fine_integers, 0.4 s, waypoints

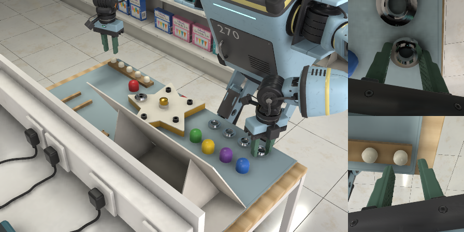R 355 -434 77, 1 0 -100, 30 -95 0, 34. L 362 291 23, 1 0 -100, -93 38 0, 39. Base. Camera 1117 694 809, -55 -56 -62, -71 71 -1
35462,-43361,7748,-31017,-4831,-109,3389,36223,29080,2335,-17469,26032,-1,3922,0,0,0

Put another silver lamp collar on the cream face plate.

35461,-43363,7755,-31017,-4831,-112,3389,36300,22984,6123,-15661,27146,-67,3322,3,5,0
